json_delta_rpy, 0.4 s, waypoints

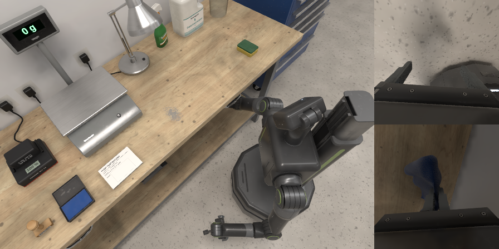R 557 -439 422, 45 -21 -87, 78 -37 50, 8. L 331 296 172, -27 -17 -95, 17 -98 13, 110. Camera 444 473 1743, 8 -51 -85, -100 -2 -8

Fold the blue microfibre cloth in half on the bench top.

{"right": {"position": {"x": 0.0, "y": 0.0, "z": 0.2}, "rotation": {"roll": -0.2, "pitch": 0.0, "yaw": 0.2}, "grip": 0.04}, "left": {"position": {"x": -0.1, "y": 0.2, "z": -0.2}}}
